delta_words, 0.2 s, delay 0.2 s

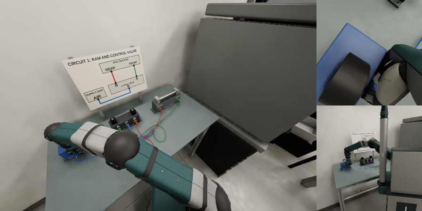R -470 615 244, -57 78 -26, 69 63 36, 0, tips 16 40 104, 20 50 105, 7 45 62. Base. Camera 658, 0 69 72, 100 0 0

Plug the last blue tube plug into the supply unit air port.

R left 5 down 2 away 6 tipaway 0 open 1t501500503i499501503m500499509 B500500500
